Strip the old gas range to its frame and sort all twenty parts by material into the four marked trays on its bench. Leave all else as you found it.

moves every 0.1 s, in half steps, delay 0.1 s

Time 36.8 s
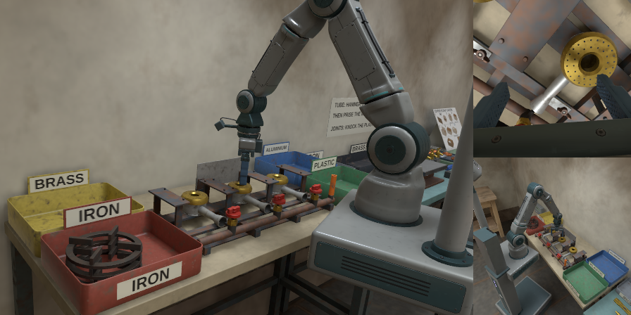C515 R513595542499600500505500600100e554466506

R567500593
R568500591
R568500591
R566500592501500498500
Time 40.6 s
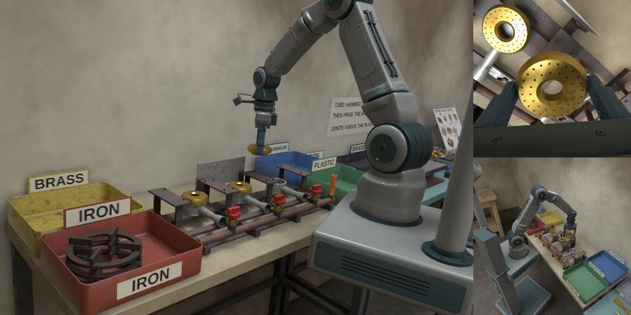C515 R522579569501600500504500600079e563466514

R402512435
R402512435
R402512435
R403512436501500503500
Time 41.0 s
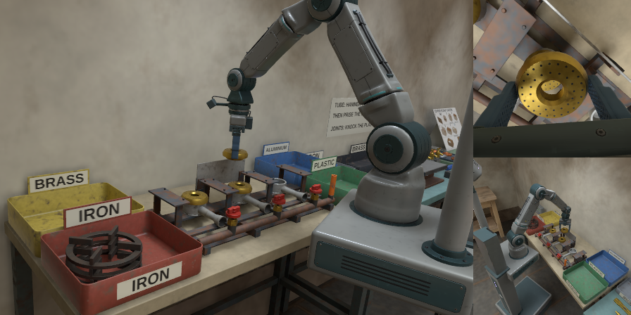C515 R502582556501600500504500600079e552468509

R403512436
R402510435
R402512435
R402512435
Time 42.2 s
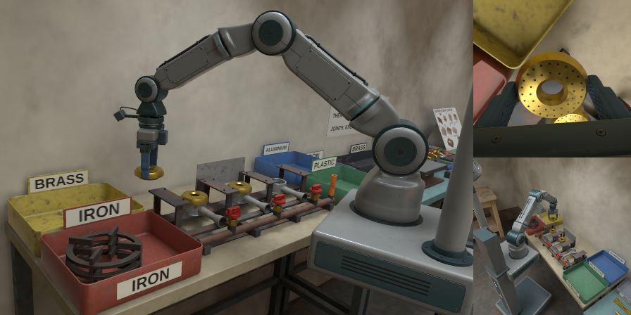C515 R442590516500600500504500600079e518492494

R420560446
R437580457
R452594468
R471602482
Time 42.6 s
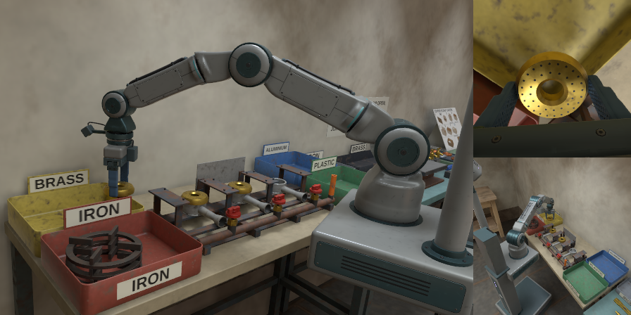C515 R426602505500600500504500600079e507511489

R486598492
R496570500
R499538502500498500512
hold
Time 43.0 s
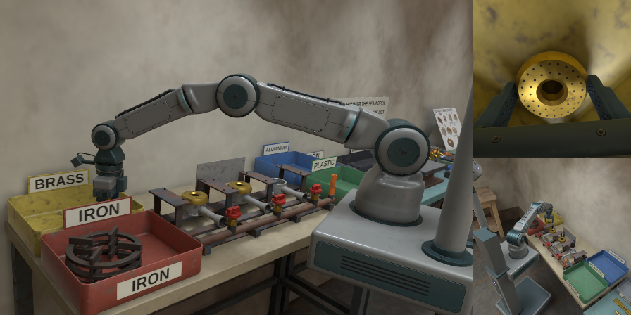C515 R422621502500600500504500600079e502527488

R502504501500500500500
hold
hold
hold
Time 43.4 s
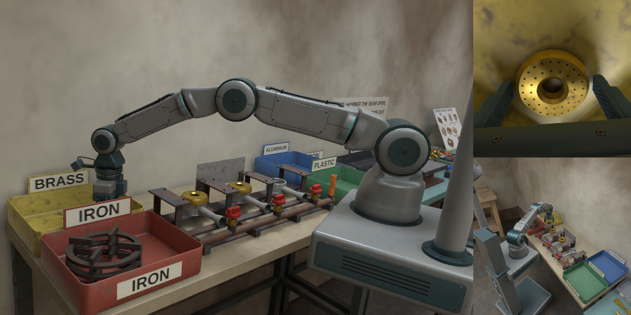C515 R422623503500600500504500600091e501528488

R502470501
R503440502
R512408507
R523400512500500500509
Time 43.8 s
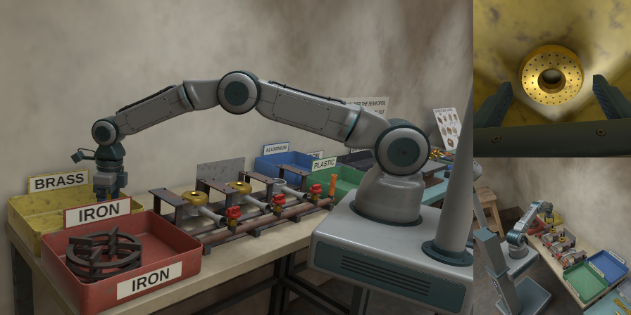C515 R422615503500600500504500600091e502524488

R540398522
R558408531
R574428543
R585446550
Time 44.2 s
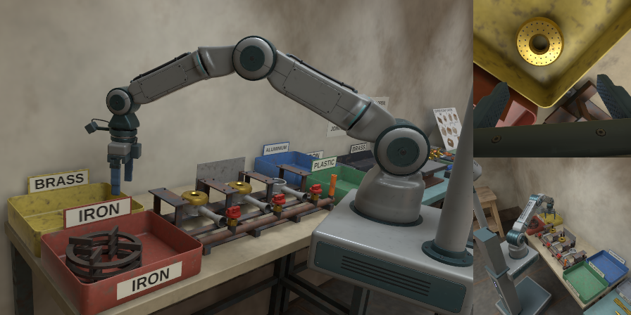C515 R431596508500600500503500600100e509504490

R593464555
R598474555
R599482556
R599484556
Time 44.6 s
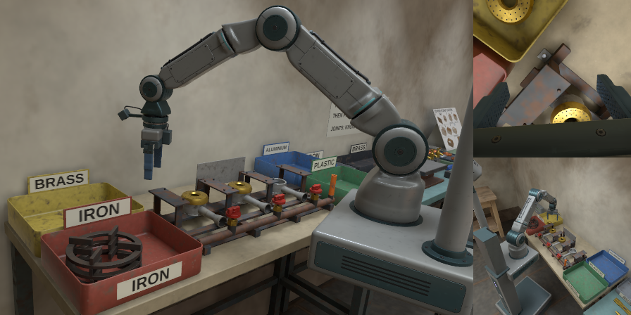C515 R450589519499600500503500600100e522487495

R599486556
R599484556
R599484556
R599484556
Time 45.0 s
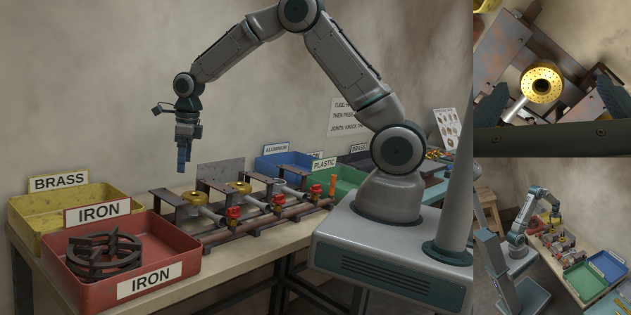C515 R470585530499600500503500600100e534476499

R598486558
R599488556
R599492556
R599500556
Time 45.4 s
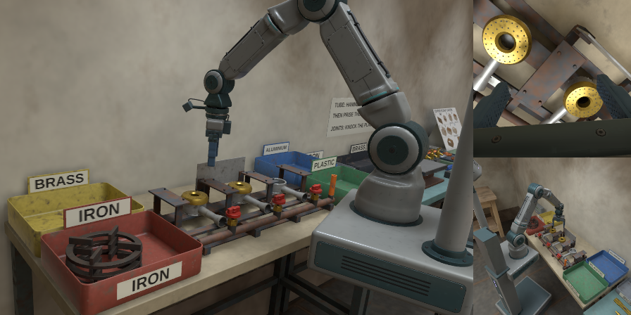C515 R490583541499600500503500600100e546469503

R591520554
R582542546
R556558532
R532560517
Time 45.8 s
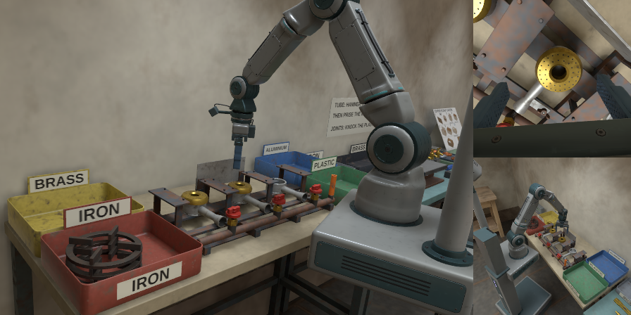C515 R508588552500600500503500600100e554467508

R510540506
R503516502
hold
hold
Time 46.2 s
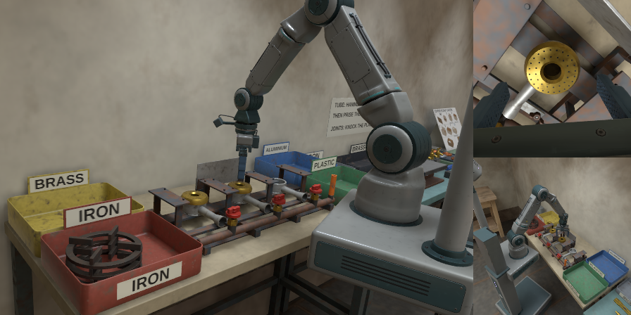C515 R510595553500600500503500600100e552470513

hold
R500518500
R500536500500502500500
R500554500
R499558502
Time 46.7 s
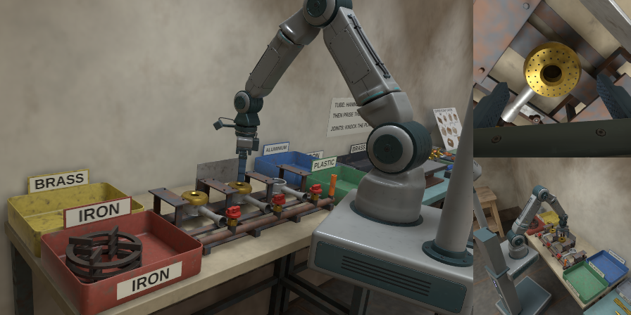C515 R510598553500600500504500600100e551471514

R500546500
R500528500
R500512500500502500500
hold
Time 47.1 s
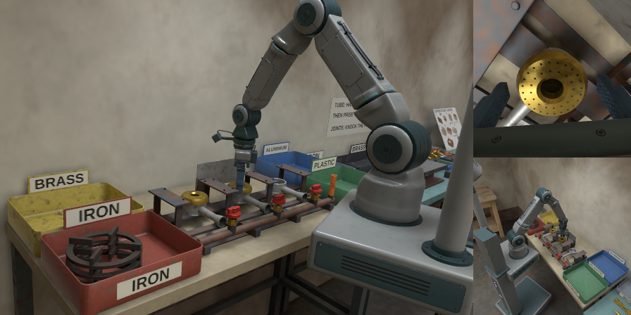C515 R510607553500600500504500600100e547476518

hold
R500498500500500500466
hold
R500500500
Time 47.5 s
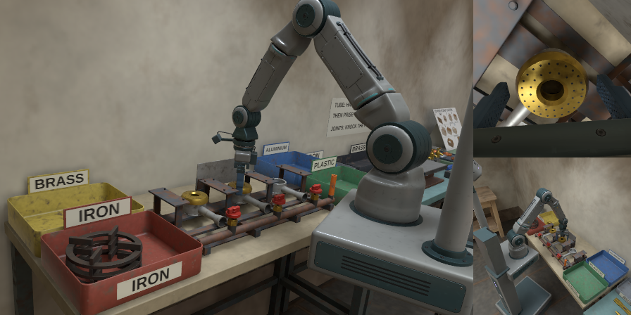C515 R510608553500600500505500600098e547477518

hold
hold
hold
R500472500
R497444498500502500500
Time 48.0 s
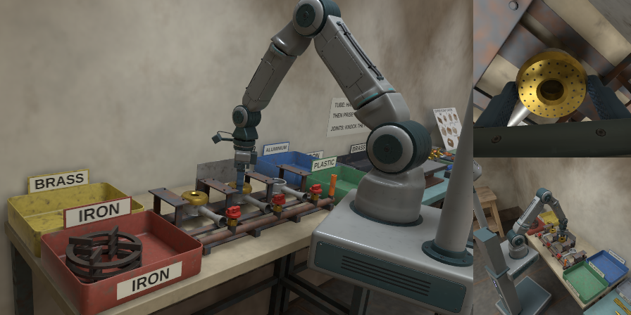C515 R510608553500600500505500600079e547477518

R481420488501514503500e518460452
R461416476500524504500
R436432463500532504500
R421456454500536504500
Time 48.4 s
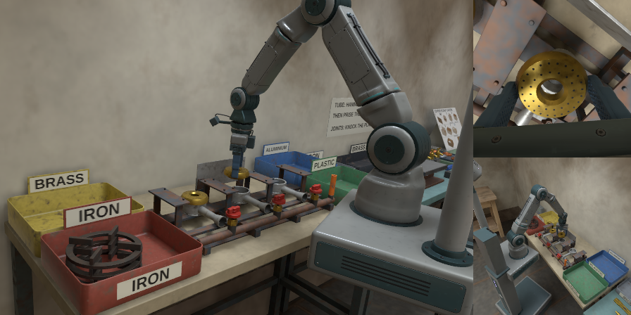C515 R505593550498600500516500599079e550470510

R408480448499538506500
R404494443499538506500
R404502443499538506500
R402504442498536508500
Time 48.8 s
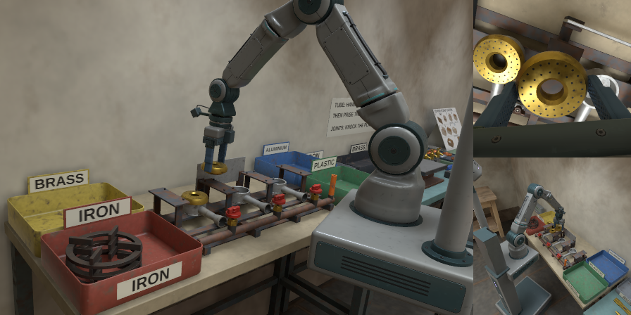C515 R487589539495600500542502591079e544470502

R401506444498536508500
R401506444498536508500
R402508442499536506500
R402506442499534506500
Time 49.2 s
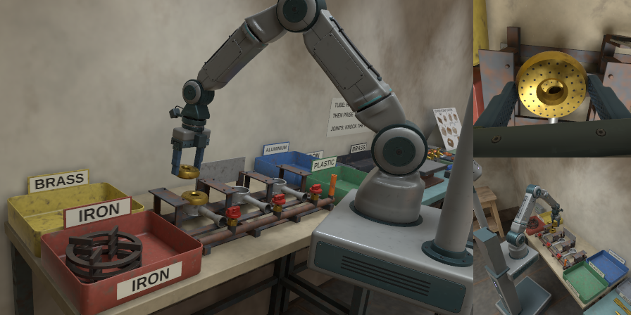C515 R467591528491600500563506577079e533475495

R402506442498534508500
R404506443495534509500
R404506443495534509500
R402506442496536507500
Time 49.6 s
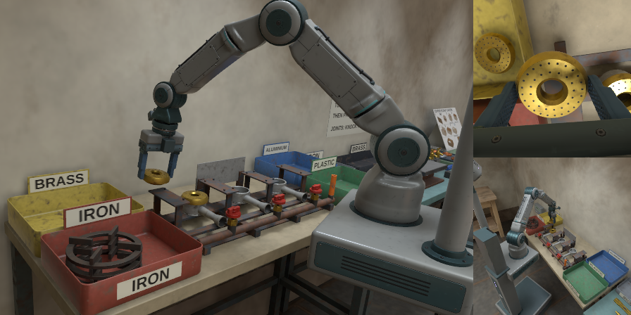C515 R447592516487599500580511559079e523483487

R402506442496536507500
R402506442496536507500
R402508442495536509500
R402512442493536507500
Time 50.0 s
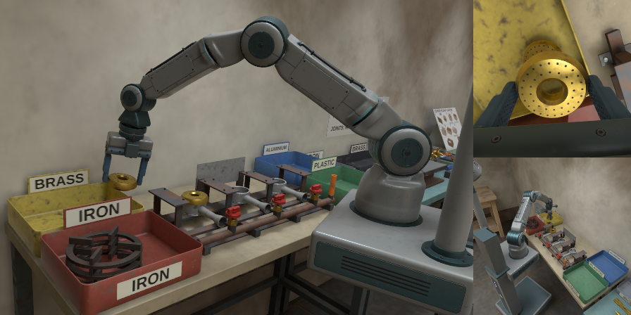C515 R427594504483599501592515537079e513495479

R405522444493536507500
R409536449493536507500
R422558452492534509500
R436576463495530509500
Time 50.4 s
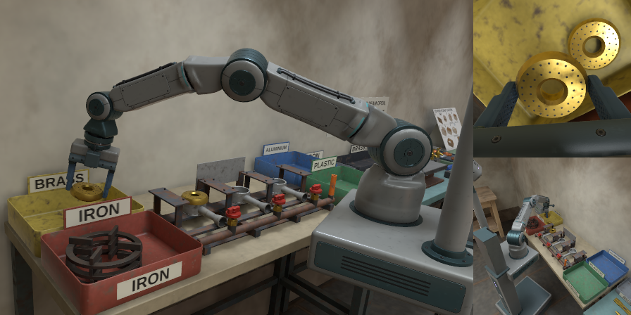C515 R408600493479598501597520512079e504513474

R460588478496522507500
R479586489497516505500
R491562499
R496536502499502502512
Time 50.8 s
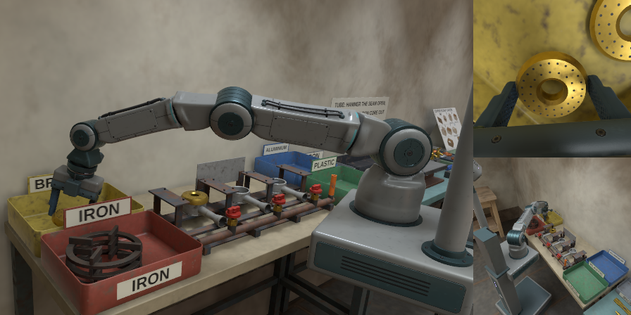C515 R401618488476597502597524496079e499535473

R499512502
hold
hold
hold
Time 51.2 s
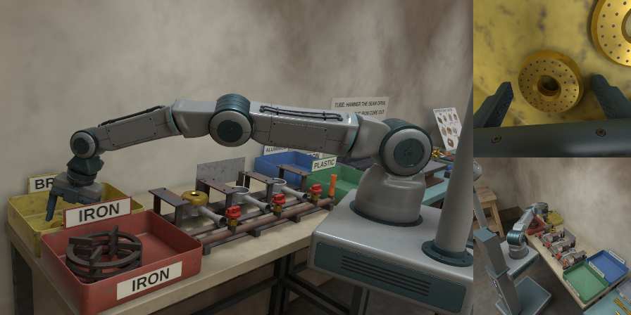C515 R401620488476597502597524496091e499539474

hold
hold
hold
R501500503
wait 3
R507470500
R513438501
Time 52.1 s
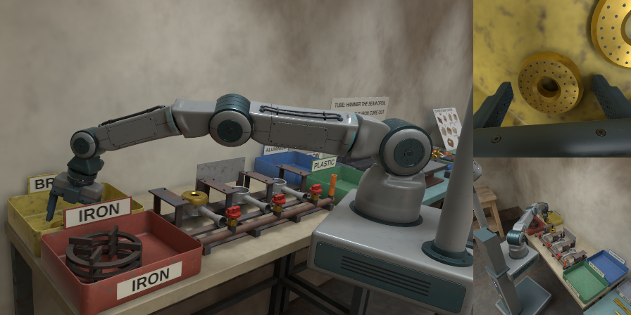C515 R401620489476597502597524496091e499539474

R525406506499502497500
R537404516499502494509
R558414528500500493500
R581432536500500493500
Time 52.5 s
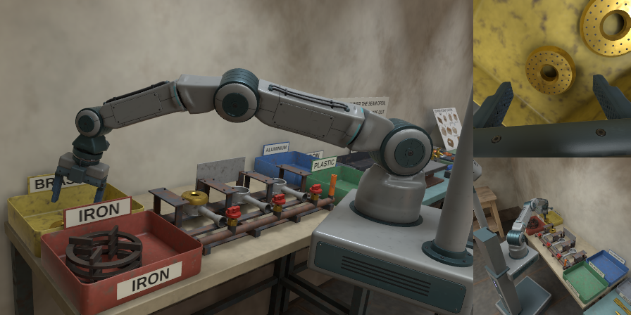C515 R405605490477597502597523495091e501522472

R599456542499500490500
R606476549499500490500
R609492553499500490500
R610498551499500490500e540434511
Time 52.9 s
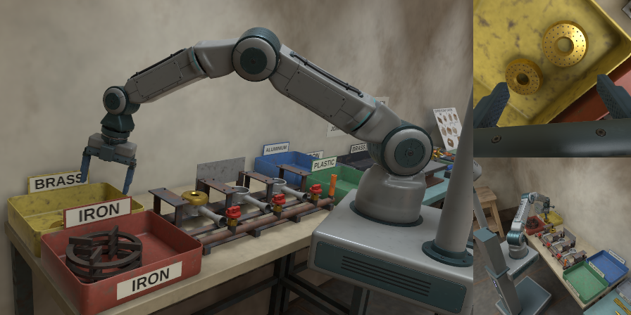C515 R423595498482598501598518496100e510500473

R611502549499500490500
R609502548500502488500
R610500551500502488500
R610500551499500490500
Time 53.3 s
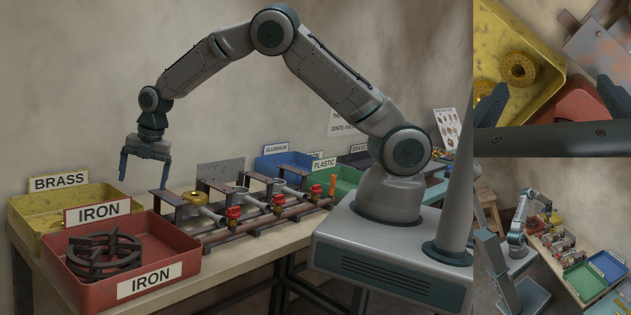C515 R445595508488599501599512496100e518487476

R610502551497500489500
R606502549497500489500
R593500543499500490500
R574500532499500490500
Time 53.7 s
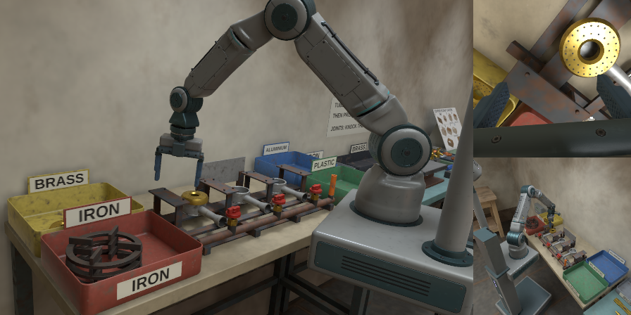C515 R467595518495600500600505496100e526479482

R543500517
R516500508
R502500501
hold
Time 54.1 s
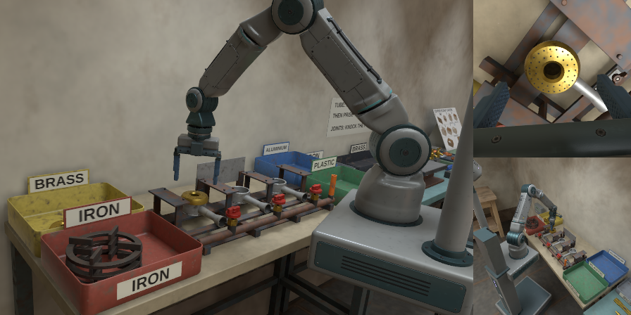C515 R477595523499600499600500496100e529476484

hold
hold
R500518500
R500538500
R500556500501500498500
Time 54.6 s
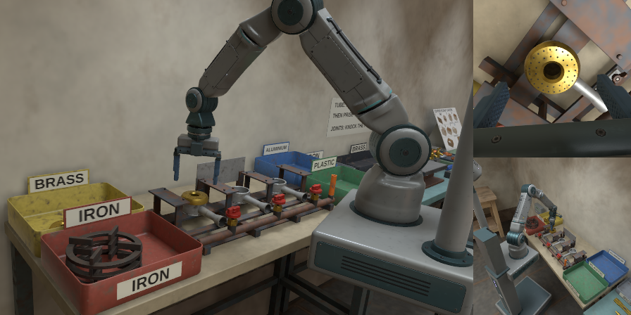C515 R477596523500600499600500496100e529476484

R497558501
R500546500
R500528500502500501500
R500512500
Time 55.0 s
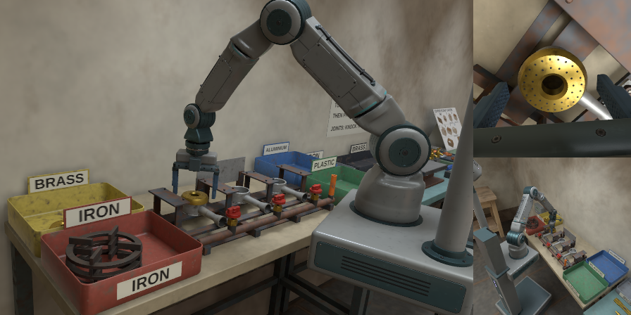C515 R477607523501600500600499496100e523482486

hold
hold
R500500500500500500466
hold
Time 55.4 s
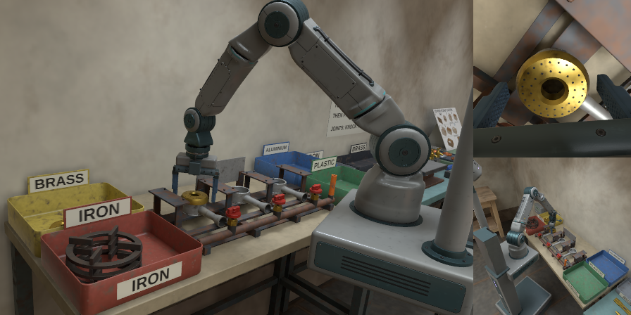C515 R477608523500600500600500496100e523483486

hold
hold
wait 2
R500472500
R497446501500496500500
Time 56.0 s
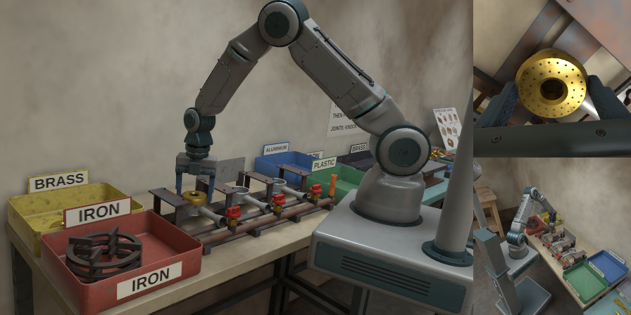C515 R477608522500600500600500496079e523483486

R489428495500484500500
R479432492500472500500
R467446489500466500500
R459462487500464500500
